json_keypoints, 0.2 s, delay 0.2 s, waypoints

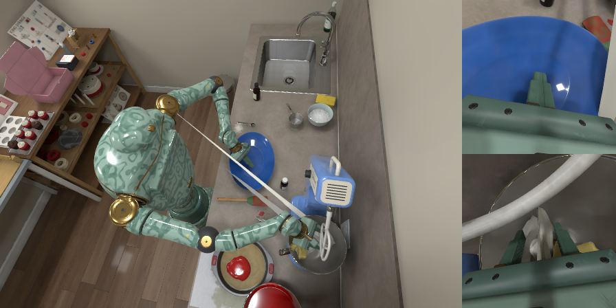R 768 -183 1074, 72 -6 -69, -27 -94 -19, 50. L 428 174 932, 62 -36 -70, -51 -86 -1, 0. Base. Camera 561 -365 2130, -19 44 -88, 98 18 -12
{"right": {"points": [682.5, -175.4, 1157.4, 777.9, -149.9, 1080.7, 758.9, -216.2, 1067.3]}, "left": {"points": [354.0, 217.1, 1015.4, 423.4, 165.5, 931.6, 433.5, 182.7, 931.7]}, "base": [0.0, 0.0, 0.000]}

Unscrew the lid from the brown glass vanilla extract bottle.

{"right": {"points": [658.9, -177.9, 1182.7, 755.0, -152.2, 1106.9, 736.6, -218.8, 1093.6]}, "left": {"points": [354.8, 217.6, 1010.0, 423.2, 166.2, 925.3, 433.4, 183.6, 925.4]}, "base": [-0.1, 0.0, 0.000]}
